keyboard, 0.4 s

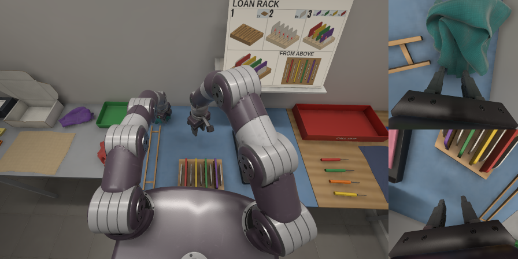R 21 705 447, 0 100 1, -76 0 -64, 37. L -172 847 626, 1 98 18, 33 -17 93, 41. Base. Head 5 57. Camera 1676, 0 84 54, 100 0 0

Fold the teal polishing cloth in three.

L> f5 w1
